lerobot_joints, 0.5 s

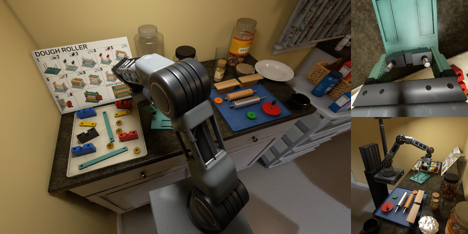R joints -19 29 89 -20 79 135, 501 88 105, -14 -40 -90, -95 32 1, 76. Torso joints 520. Base. Camera 12 142 602, 59 -20 -78, -32 -95 0
{"j1.pos": -19.3, "j2.pos": 28.7, "j3.pos": 89.3, "j4.pos": -19.7, "j5.pos": 79.2, "j6.pos": 134.5, "grip.pos": 81, "t1.pos": 519.6, "forward.pos": 0.0, "left.pos": 0.0, "turn_left.pos": 0.0}

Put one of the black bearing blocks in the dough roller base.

{"j1.pos": -19.2, "j2.pos": 32.6, "j3.pos": 92.6, "j4.pos": -20.4, "j5.pos": 72.3, "j6.pos": 137.0, "grip.pos": 70, "t1.pos": 519.7, "forward.pos": 0.1, "left.pos": 0.0, "turn_left.pos": 0.0}
